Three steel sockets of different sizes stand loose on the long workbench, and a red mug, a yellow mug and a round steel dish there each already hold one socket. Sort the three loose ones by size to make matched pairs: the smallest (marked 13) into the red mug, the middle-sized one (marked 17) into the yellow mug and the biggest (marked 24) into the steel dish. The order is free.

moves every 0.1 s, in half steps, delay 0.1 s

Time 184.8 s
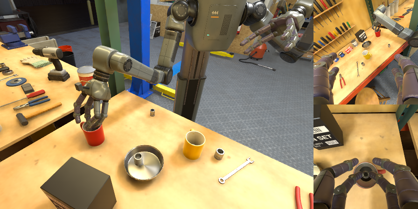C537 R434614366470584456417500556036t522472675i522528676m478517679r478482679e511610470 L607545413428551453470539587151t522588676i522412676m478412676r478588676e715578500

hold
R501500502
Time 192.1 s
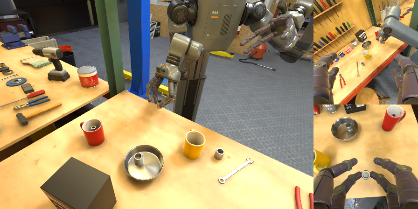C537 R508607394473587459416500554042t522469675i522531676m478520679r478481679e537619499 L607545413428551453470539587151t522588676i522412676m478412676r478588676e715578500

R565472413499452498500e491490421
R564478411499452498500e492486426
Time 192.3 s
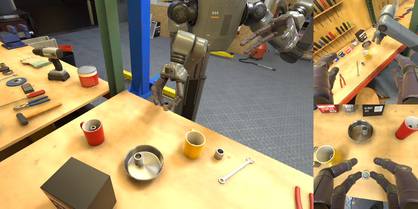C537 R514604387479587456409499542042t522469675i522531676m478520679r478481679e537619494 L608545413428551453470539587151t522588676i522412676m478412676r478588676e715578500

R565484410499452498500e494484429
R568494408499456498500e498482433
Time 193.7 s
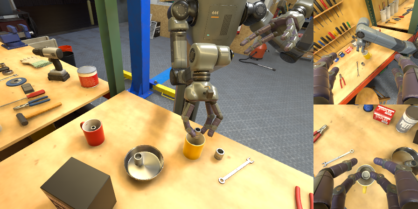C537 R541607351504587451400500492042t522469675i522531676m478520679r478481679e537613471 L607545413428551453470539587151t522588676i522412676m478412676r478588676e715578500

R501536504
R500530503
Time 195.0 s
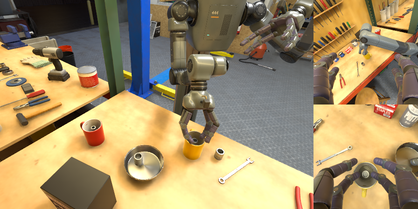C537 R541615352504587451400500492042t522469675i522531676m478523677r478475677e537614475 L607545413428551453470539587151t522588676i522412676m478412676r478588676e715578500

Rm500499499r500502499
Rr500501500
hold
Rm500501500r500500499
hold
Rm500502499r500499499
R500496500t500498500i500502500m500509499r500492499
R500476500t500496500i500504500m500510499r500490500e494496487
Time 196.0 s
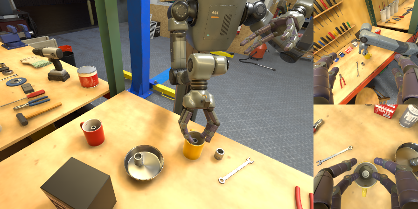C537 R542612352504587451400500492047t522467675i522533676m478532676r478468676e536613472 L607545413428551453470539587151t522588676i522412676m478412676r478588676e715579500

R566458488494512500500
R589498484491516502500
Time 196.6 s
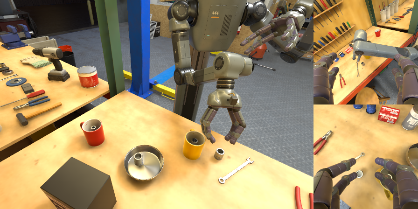C537 R563612347496584445400500507050t522465675i522534676m478535676r478466676e545612473 L608545413428551453470539587151t522588676i522412676m478412676r478588676e715579499

R521540497497502500500
R510522499
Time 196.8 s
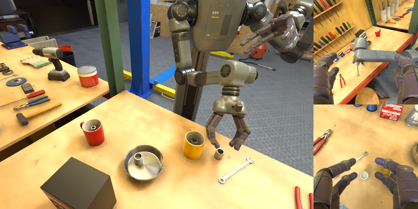C537 R568619346494582444400500510050t522465675i522534676m478535676r478466676e547613476 L607545413428551453470539587151t522588676i522412676m478412676r478588676e715578499

hold
hold
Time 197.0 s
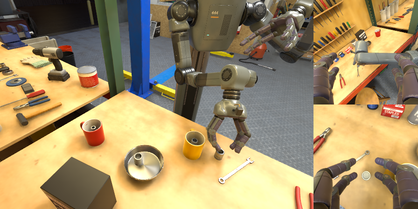C537 R569621346494582444400499510050t522465675i522534676m478535676r478466676e547613476 L607545413428551453470539587151t522588676i522412676m478412676r478588676e715578499

hold
hold
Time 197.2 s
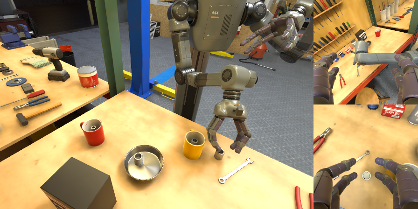C537 R569621346494582444400499510050t522465675i522534676m478535676r478466676e547613476 L607545413428551453470539587151t522588676i522412676m478412676r478588676e715579500

hold
hold
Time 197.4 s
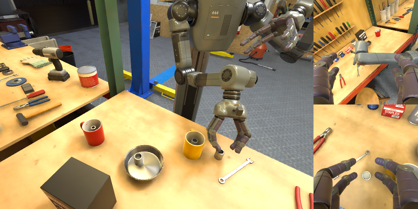C537 R569621346494582444400500510050t522465675i522534676m478535676r478466676e547613476 L607545413428551453470539587151t522588676i522412676m478412676r478588676e715579500

hold
hold
R498514501
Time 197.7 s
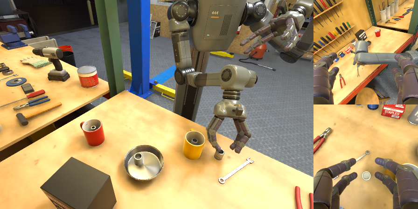C537 R569621346494582444400500509050t522465675i522534676m478535676r478466676e547613476 L607545413428551453470539587151t522588676i522412676m478412676r478588676e715579500

R495528504
R495538504
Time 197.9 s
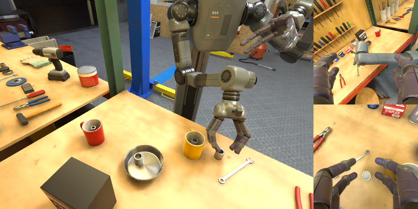C537 R569623347494582444400499510050t522465675i522534676m478535676r478466676e547614477 L607545413428551453470539587151t522588676i522412676m478412676r478588676e715578500

R498542504
R500536503
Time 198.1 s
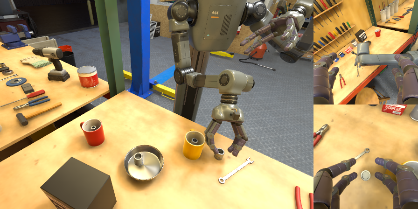C537 R568628347494582444400500510050t522465675i522534676m478535676r478466676e546615480 L607545413428551453470539587151t522588676i522412676m478412676r478588676e715579500

R500524500
R500512500
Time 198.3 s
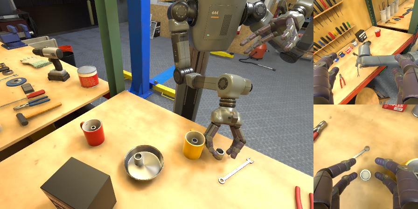C537 R568631347494582444400499510050t522465675i522534676m478535676r478466676e545615481 L607545413428551453470539587151t522588676i522412676m478412676r478588676e715578500

Re493502501
R500500500
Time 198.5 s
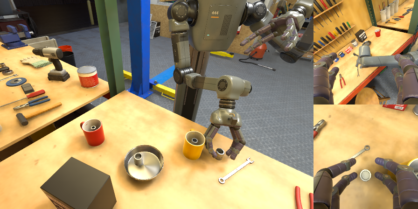C537 R568632347494582444400499510050t522465675i522534676m478535676r478466676e545615481 L607545413428551453470539587151t522588676i522412676m478412676r478588676e715579500

R500500500
hold
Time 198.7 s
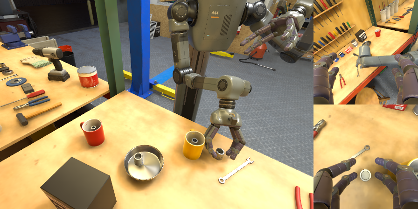C537 R568632347494582444400499510050t522465675i522534676m478535676r478466676e544615481 L607545413428551453470539587151t522588676i522412676m478412676r478588676e715579499

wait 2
R503500500
hold
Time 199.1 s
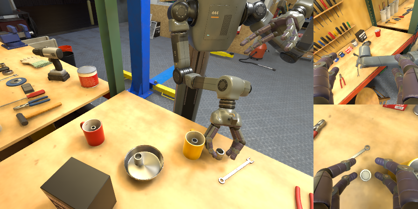C537 R569632347494582444400500510050t522465675i522534676m478535676r478466676e545615481 L607545413428551453470539587151t522588676i522412676m478412676r478588676e715579499

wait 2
Rm500494502r500506502
hold
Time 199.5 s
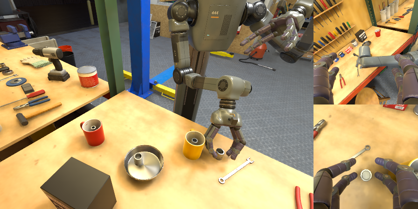C537 R569632347494582444400500510050t522465675i522534676m478535676r478466676e545615481 L607545413428551453470539587151t522588676i522412676m478412676r478588676e715579499

Rm500494502r500506502
Rm500492501r500508501
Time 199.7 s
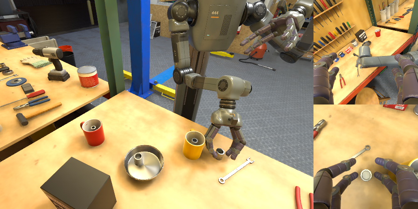C537 R569632347494582444400500510050t522465675i522534676m478530678r478470678e545615481 L607545413428551453470539587151t522588676i522412676m478412676r478588676e715579499

Rm500491500r500510500
Rm500490499r500511499
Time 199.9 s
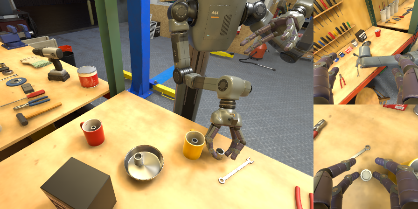C537 R569632347494582444400500510050t522465675i522534676m478526678r478474679e545615481 L607545413428551453470539587151t522588676i522412676m478412676r478588676e715579499

Rm500489498r500512498
Rm500489498r500513497
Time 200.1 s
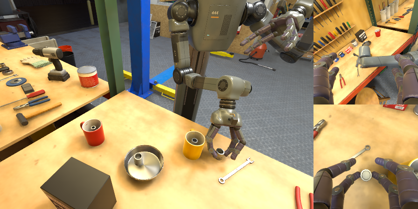C537 R569632347494582444400500509050t522465675i522534676m478525679r478476679e545615481 L607545413428551453470539587151t522588676i522412676m478412676r478588676e715579499

Rr500512497
hold
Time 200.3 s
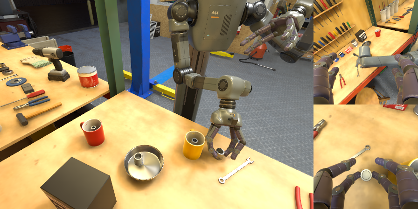C537 R569632347494582444400500510050t522465675i522534676m478524679r478477679e545615480 L607545413428551453470539587151t522588676i522412676m478412676r478588676e715579499

Rm500489497
hold
R500498500
R498488501
R500474500
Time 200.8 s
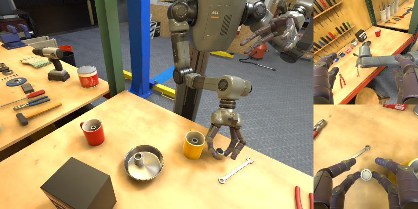C537 R569631347494582444400499510050t522465675i522534676m478524679r478477679e545615480 L607545413428551453470539587151t522588676i522412676m478412676r478588676e715579499

R500458500
R500452500
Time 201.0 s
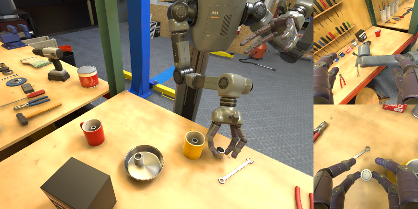C537 R569627347494582443400500510050t522465675i522534676m478524679r478477679e546615479 L607545413428551453470539587151t522588676i522412676m478412676r478588676e715579499

R500456500
R500464500
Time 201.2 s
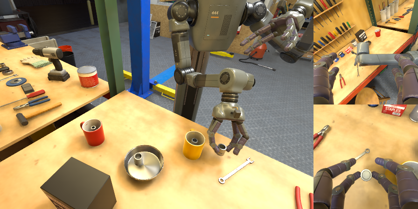C537 R569623347494582443400500509050t522465675i522534676m478524679r478477679e546614478 L607545413428551453470539587151t522588676i522412676m478412676r478588676e715579499

R498480501
hold
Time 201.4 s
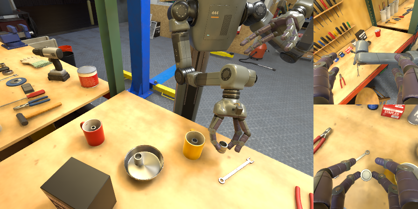C537 R569620347494582443400500510050t522465675i522534676m478524679r478477679e547613477 L607545413428551453470539587151t522588676i522412676m478412676r478588676e715579499

hold
hold
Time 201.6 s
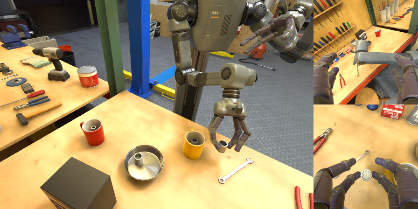C537 R569620347494582444400500510050t522465675i522534676m478524679r478477679e547613477 L607545413428551453470539587151t522588676i522412676m478412676r478588676e715579499

R489476496500502500500e492496488
R475452492
R451428486500502500500
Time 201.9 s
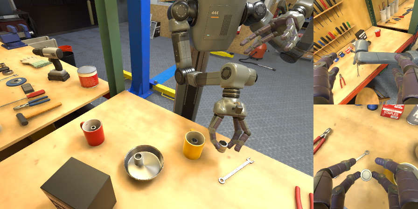C537 R568618347494582444401500510050t522465675i522534676m478524679r478477679e547613476 L607545413428551453470539587151t522588676i522412676m478412676r478588676e715578500

R432418482500504500500
R415418478
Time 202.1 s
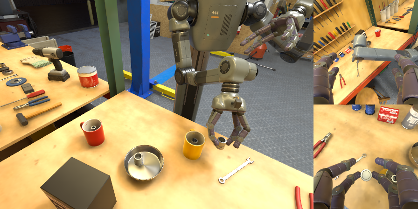C537 R561608345493582443401500511050t522465675i522534676m478524679r478477679e546611469 L607545413428551453470539587151t522588676i522412676m478412676r478588676e715578500

R403430475500504500500e471480448
R392446472500506500500e463480450
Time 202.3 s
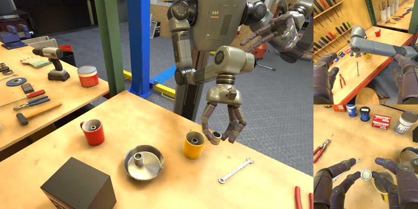C537 R551600342493582443401500512050t522465675i522534676m478524679r478477679e543608464 L607545413428551453470539587151t522588676i522412676m478412676r478588676e715578500

R383460468500506500500e460480456
R379476466500506500500e458482463
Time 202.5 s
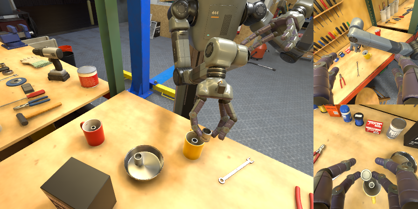C537 R539594339491582444401500515050t522465675i522534676m478524679r478477679e539606459 L607545413428551453470539587151t522588676i522412676m478412676r478588676e715578500

R378492468500506500500e454486471
R381510468500506500500e453490482
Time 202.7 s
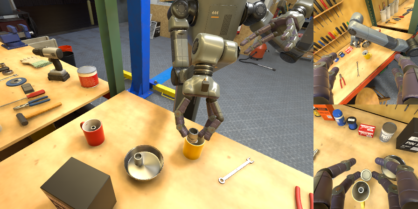C537 R526593335491582444401500517050t522465675i522534676m478524679r478477679e534605455 L607545413428551453470539587151t522588676i522412676m478412676r478588676e715579500

R385526470500506500500e454492489
R394548472498504501500e456500501
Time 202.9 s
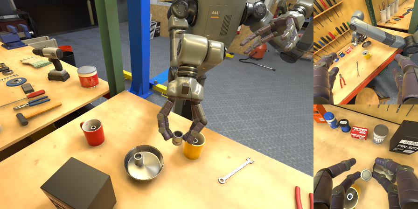C537 R513595331490583445402500519050t522465675i522534676m478524679r478477679e529603454 L607545413428551453470539587151t522588676i522412676m478412676r478588676e715578500

R404564474498504501500
R423570481
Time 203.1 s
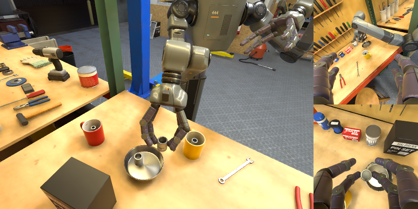C537 R501601328489583445402500520050t522465675i522534676m478524679r478477679e524604454 L607545413428551453470539587151t522588676i522412676m478412676r478588676e715579500

R444568487498502501500
R465556493
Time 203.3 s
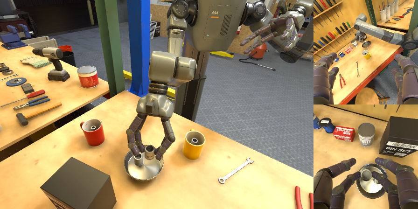C537 R495606327489583445402500521050t522465675i522534676m478524679r478477679e523604455 L607545413428551453470539587151t522588676i522412676m478412676r478588676e715579500

R480540496
R493520498
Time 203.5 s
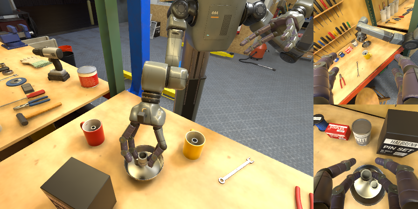C537 R490613325488582445402500521050t522465675i522534676m478524679r478477679e522605456 L607545413428551453470539587151t522588676i522412676m478412676r478588676e715579500

R500506500
hold
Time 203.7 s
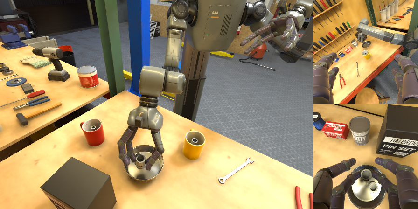C537 R489615325488582444402500521050t522465675i522534676m478524679r478477679e521605457 L607545413428551453470539587151t522588676i522412676m478412676r478588676e715579500

hold
R497516503
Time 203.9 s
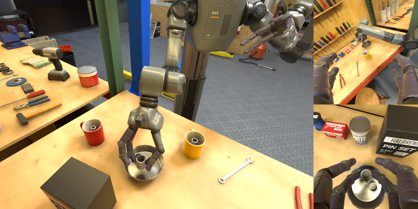C537 R489615325488582444402500521050t522465675i522534676m478524679r478477679e521605457 L607545413428551453470539587151t522588676i522412676m478412676r478588676e715579500

R494532505
R495544504
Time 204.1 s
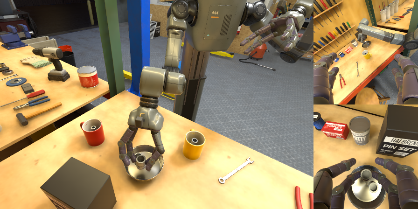C537 R489618325488582445402500521050t522465675i522534676m478524679r478477679e521606458 L607545413428551453470539587151t522588676i522412676m478412676r478588676e715579500

R497546503
R498542501
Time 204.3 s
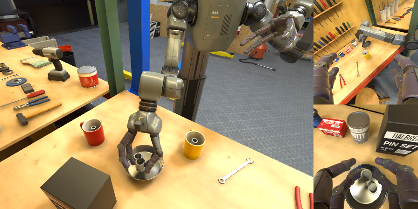C537 R488623326488582444402500521050t522465675i522534676m478524679r478477679e521607460 L607545413428551453470539587151t522588676i522412676m478412676r478588676e715579500

R501526502e496506511
R501512502e495502507
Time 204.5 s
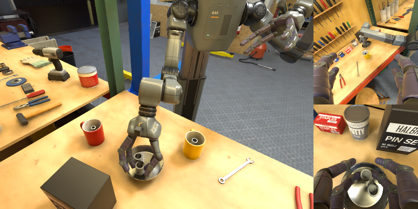C537 R488626326488582444402500521050t522465675i522534676m478524679r478477679e522607461 L607545413428551453470539587151t522588676i522412676m478412676r478588676e715579500

Re497500503
hold
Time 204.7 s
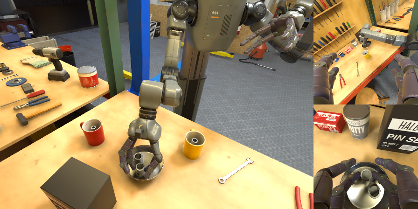C537 R488628326488582444402500521050t522465675i522534676m478524679r478477679e521608461 L607545413428551453470539587151t522588676i522412676m478412676r478588676e715578500

hold
Rm500503500r500495500
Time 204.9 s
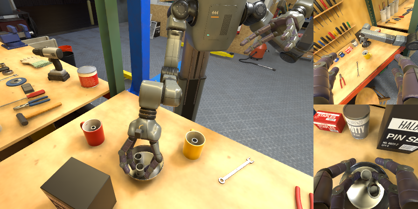C537 R488628326488582444402500521050t522465675i522534676m478524679r478477679e521608461 L607545413428551453470539587151t522588676i522412676m478412676r478588676e715578500

Rm500504500r500491500
Rm500506500r500491500
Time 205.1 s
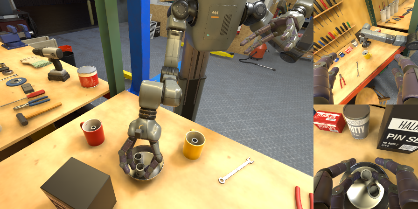C537 R488628326488582444402500521050t522465675i522534676m478526679r478475679e521608461 L607545413428551453470539587151t522588676i522412676m478412676r478588676e715578500

Rm500503500r500495500
R500502500m500501498r500501498
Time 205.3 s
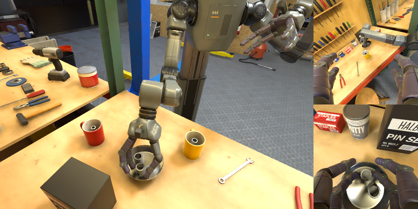C537 R488628326488582444402500521050t522465675i522534676m478529679r478469680e521608461 L607545413428551453470539587151t522588676i522412676m478412676r478588676e715578500

R500502500m500500498r500502498
Rm500500498r500501498
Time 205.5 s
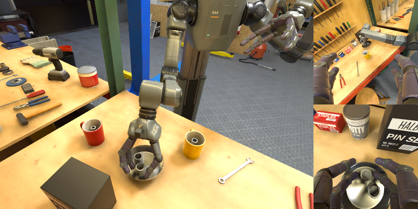C537 R488628326488582444402500521050t522465675i522534676m478529678r478471678e521608461 L607545413428551453470539587151t522588676i522412676m478412676r478588676e715578500

Rm500500498r500501498
hold
Rr500500499
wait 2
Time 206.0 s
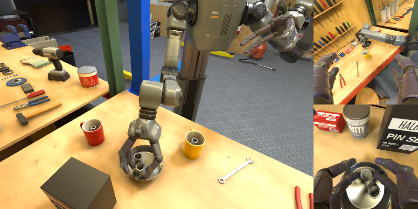C537 R488628326488582444402500521050t522465675i522534676m478529676r478471676e521608461 L607545413428551453470539587151t522588676i522412676m478412676r478588676e715578500

R500478500t500493500i500507500m500513500r500487500
R500454500t500490500i500510500m500516500r500484500
R498426501r500487500
